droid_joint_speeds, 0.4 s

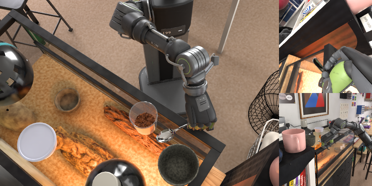R joints 143 11 55 56 -58 -72 15, 588 -18 1302, 6 -20 -98, 96 29 0, 2, tips 19 36 97, 22 59 96, 6 50 64, -12 47 57, -25 45 53. Torso joints 833. Camera 828 -160 2149, -40 -2 -92, 15 98 -9

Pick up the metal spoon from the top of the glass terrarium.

[0.00, 0.01, -0.01, 0.05, -0.01, 0.03, 0.03, 1.00, 0.000, 0.000, 0.000, 0.000, 0.000, 0.000, 0.000, 0.000, 0.000, 0.000, 0.000, 0.000, 0.000, 0.000, 0.000, 0.000]
